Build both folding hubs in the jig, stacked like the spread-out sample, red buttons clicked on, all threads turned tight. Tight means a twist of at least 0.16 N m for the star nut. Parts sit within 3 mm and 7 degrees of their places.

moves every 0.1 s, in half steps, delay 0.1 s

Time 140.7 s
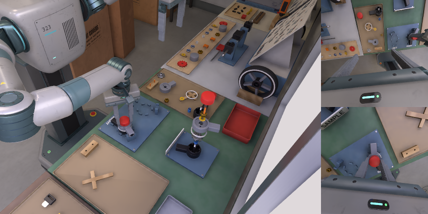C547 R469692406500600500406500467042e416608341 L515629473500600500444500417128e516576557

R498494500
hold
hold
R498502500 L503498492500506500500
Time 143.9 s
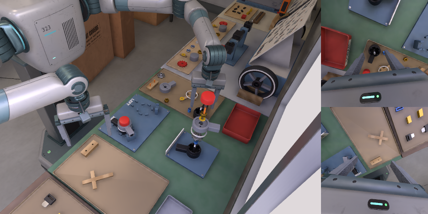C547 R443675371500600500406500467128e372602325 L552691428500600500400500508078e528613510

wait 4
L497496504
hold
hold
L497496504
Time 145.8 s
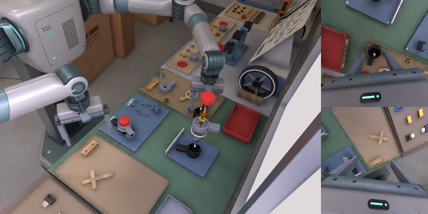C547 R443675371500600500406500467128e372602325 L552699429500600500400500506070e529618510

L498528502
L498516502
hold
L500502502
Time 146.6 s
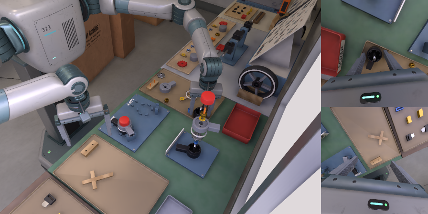C547 R443675371500600500406500467128e372602325 L552705429500600500400500506057e529622509

L498498502500500500490
L498498502500500500490
L498498502500500500490
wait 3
L500498502
hold
hold
L500486502
L498470502e499482496
L492440501500494498500e498464498
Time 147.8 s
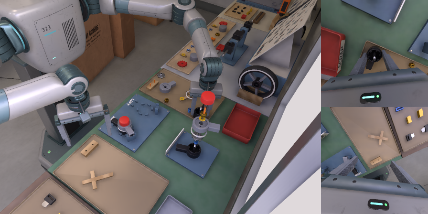C547 R443675371500600500406500467128e372602325 L552705429500600500400500506057e529622509

L479418503500486498500e499454506
L446422507500462500500e500450514
R498496502 L411438511500438500500e501456520
L378464514500416500500
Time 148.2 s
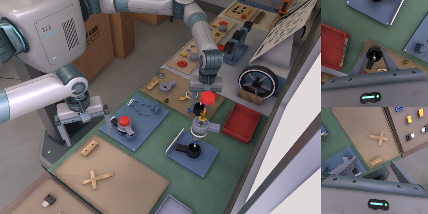C547 R443675371500600500406500467128e372603325 L548694429500600500400500495057e529613512

L360482515500404500500
L352492513500398502500
L347498515500394502500e498482500
L347498515499394504500e496478489
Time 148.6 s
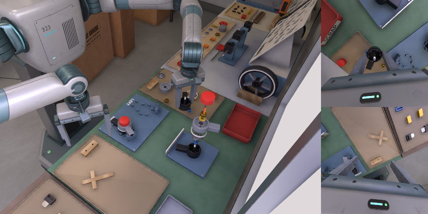C547 R443675371500600500406500467128e372602325 L530691430501600500411501454057e529610515

L347498515500394502500e495480481
L349500515500396502500e493486468
L362504515502404502500e494488466
L380512514502416502500
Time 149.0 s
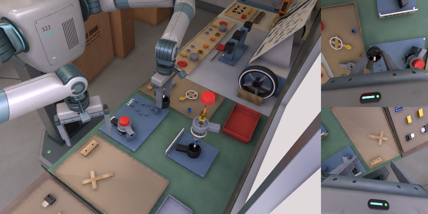C547 R443675371500600500406500467128e372602325 L507691433501600500450500413057e528606513

L409524511500436502500
L436536507500456502500
L463540504500474502500
L481536503
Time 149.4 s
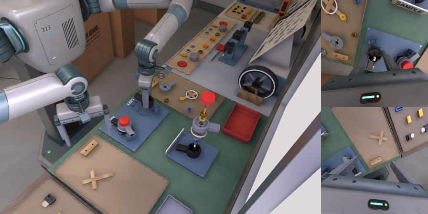C547 R443675371500600500406500467128e372603325 L490695434500600500489500401057e527607507

L493526503
L495516503
hold
hold
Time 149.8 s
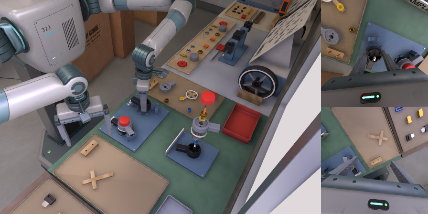C547 R443675371500600500406500467128e372602325 L489699434500600500493500400057e527609506

hold
L500498502
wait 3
L500498502
L500500502
L500504502
L500508502
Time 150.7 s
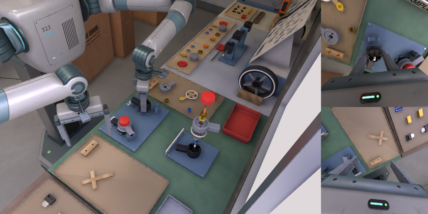C547 R443675371500600500406500467128e372602325 L489699434500600500493500400057e527610506

L500516502
L500520502
L500518502
L500512502
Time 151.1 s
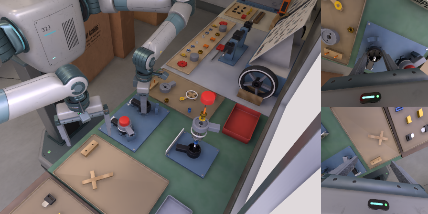C547 R443675371500600500406500467128e372602325 L489702434500600500493500400057e528611506

L500506502
hold
hold
hold
L498498502500502500500
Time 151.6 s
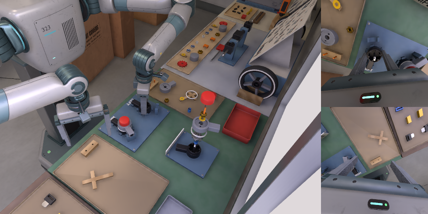C547 R443675371500600500406500467128e372602325 L489703434500600500493500400057e528613506

L498498502500502500510
L498498502500502500508
L500498502500500500500
hold
L500496502
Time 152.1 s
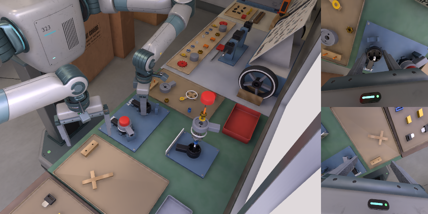C547 R443675371500600500406500467128e372603325 L489703434500600500492500400065e528613506

L500486502
L500468502
L500436502
L504412503e496442513
L520416503
